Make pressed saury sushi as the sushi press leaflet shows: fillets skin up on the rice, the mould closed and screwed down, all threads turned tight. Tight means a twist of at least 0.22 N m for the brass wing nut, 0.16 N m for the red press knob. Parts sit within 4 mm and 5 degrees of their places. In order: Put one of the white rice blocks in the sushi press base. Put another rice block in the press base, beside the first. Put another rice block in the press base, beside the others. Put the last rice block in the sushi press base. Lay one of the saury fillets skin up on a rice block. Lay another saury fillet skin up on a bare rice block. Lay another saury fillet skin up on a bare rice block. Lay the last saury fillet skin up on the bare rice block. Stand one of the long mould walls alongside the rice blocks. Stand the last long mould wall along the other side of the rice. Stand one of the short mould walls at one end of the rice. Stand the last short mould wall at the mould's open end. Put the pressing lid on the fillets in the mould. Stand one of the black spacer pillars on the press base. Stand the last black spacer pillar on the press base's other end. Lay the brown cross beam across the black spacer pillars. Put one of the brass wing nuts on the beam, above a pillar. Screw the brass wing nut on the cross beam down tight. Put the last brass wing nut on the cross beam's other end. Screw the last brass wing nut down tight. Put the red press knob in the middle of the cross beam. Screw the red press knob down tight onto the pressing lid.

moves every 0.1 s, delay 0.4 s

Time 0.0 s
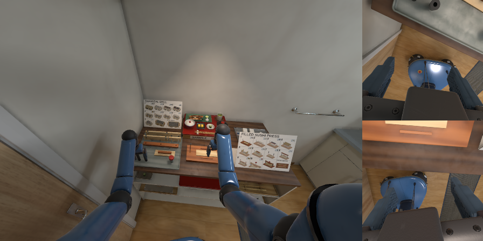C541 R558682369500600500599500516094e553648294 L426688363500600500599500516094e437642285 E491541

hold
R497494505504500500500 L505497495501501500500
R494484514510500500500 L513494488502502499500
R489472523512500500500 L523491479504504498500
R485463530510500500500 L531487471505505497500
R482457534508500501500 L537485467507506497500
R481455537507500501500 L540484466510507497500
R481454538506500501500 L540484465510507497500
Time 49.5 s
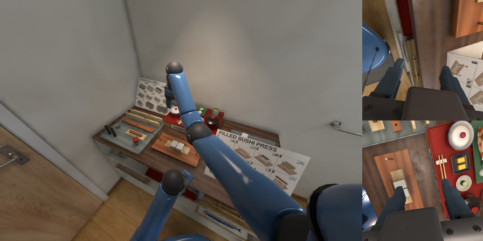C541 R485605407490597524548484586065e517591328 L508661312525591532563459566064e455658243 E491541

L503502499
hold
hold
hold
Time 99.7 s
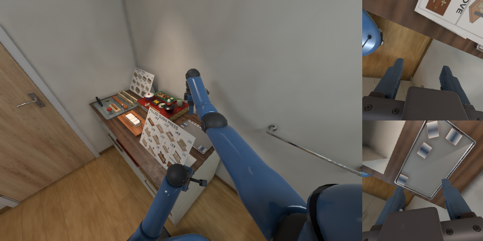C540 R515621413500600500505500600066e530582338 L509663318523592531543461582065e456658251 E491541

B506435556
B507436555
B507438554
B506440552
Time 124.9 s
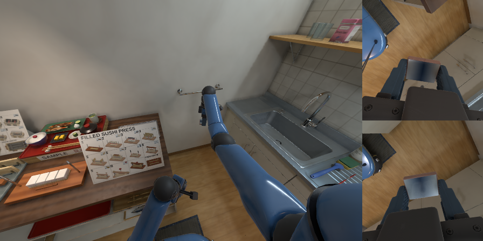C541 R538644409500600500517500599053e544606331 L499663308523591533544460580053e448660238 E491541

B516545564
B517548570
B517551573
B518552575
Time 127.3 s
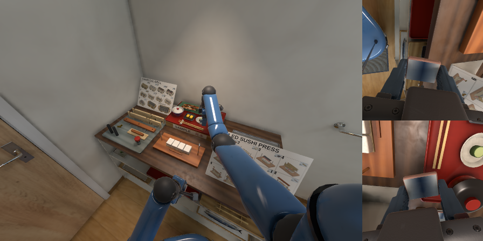C541 R539644407500600500517500599053e546607329 L500663306524591533544459580053e450660235 E491541

L500501526498499501500
L501501541497499502500
L501502550497499503500
L501501555496499504500
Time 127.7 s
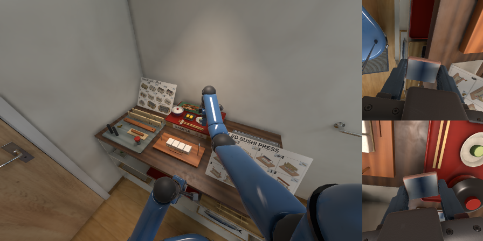C541 R539643407500600500517500599053e545607330 L500663307524591533544460580053e449660236 E491541

L501501556495499504500
L500501556494499505500
L500501556493499506500
L500501554492499506500
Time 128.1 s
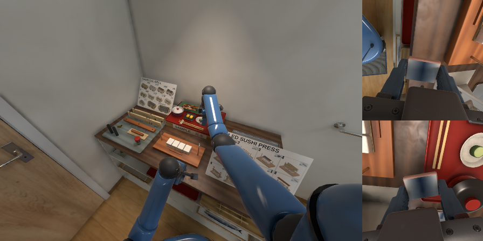C541 R539644407500600500517500599053e545607329 L500664326520594529544465583053e456657249 E491541

L500501551491499506500
L500500545491499506500
L501500538492499506500
L501501533493499505500
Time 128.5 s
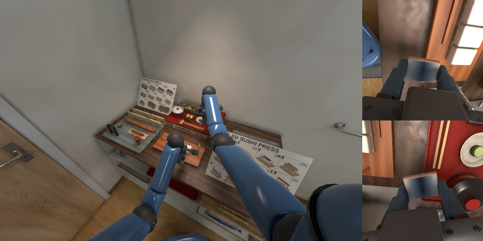C541 R539644407500600500517500599053e545607329 L500665352512598518545478586053e464647273 E491541

L500505526495499503500
L500509518498500502500
L500508508500500501500
hold
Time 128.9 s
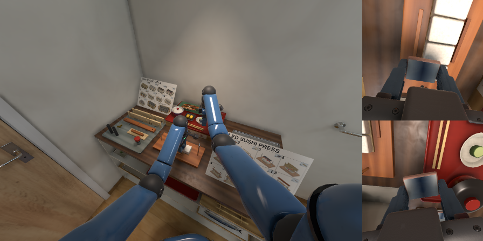C541 R539644407500600500517500599053e545607329 L500665371502600504545495589053e470629293 E491541

hold
L501499498
hold
hold
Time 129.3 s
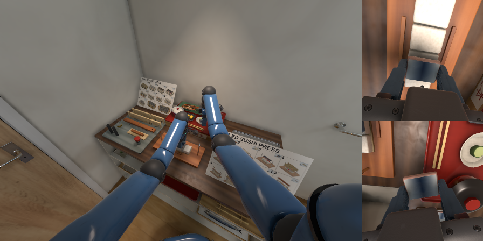C541 R539644407500600500517500599053e545607329 L500668379500600500545500589053e472616302 E491541

hold
hold
L499499497
L499499496
hold
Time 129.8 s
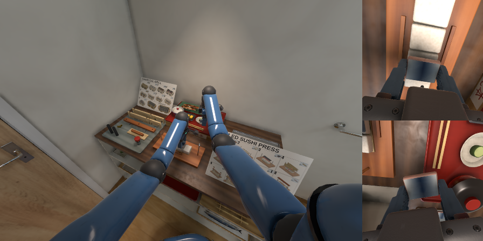C541 R539644407500600500517500599053e545607329 L500668379500600501545500589053e472616302 E491541

hold
hold
L499508499499500500500
L498514499
L498509499
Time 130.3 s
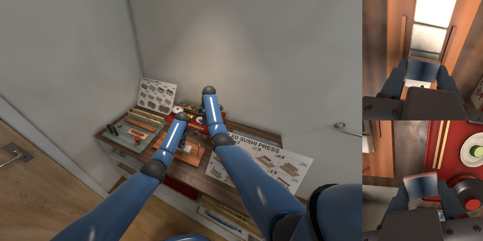C541 R539644407500600500517500599053e545607329 L500668378500600501545499589053e472617302 E491541

L499502498
hold
hold
L500500498500500500511
